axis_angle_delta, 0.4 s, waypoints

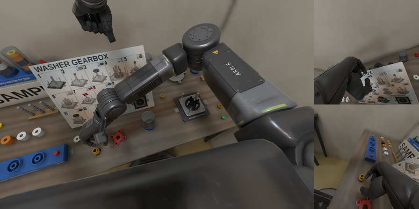R 211 190 79, -29 2 -96, 10 99 -1, 16, tips 15 25 124, 15 68 126, 6 44 75, -10 40 66, -21 39 59. L 459 61 343, 0 -1 -100, -91 -42 0, 6, tips 17 -32 106, 18 -62 108, 6 -44 75, -10 -40 66, -22 -39 59. Base. Head -12 59. Camera 72 -12 566, 48 -11 -87, -21 -98 1

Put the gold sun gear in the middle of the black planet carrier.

right position: -0.8 3.8 -1.7; rotation: 0.02 0.43 0.90 1.6; gripper: 1.5; thumb: 0.0 0.0 0.0; index: 0.0 0.0 0.0; middle: 0.0 0.0 0.0; ring: 0.0 0.0 0.0; little: 0.0 0.0 0.0
left position: 0.0 0.0 0.0; rotation: -0.97 -0.11 -0.19 0.1; gripper: 0.6; thumb: 0.0 0.0 0.0; index: 0.0 0.0 0.0; middle: 0.0 0.0 0.0; ring: 0.0 0.0 0.0; little: 0.1 0.0 0.0
base: 0.0 0.0 0.0
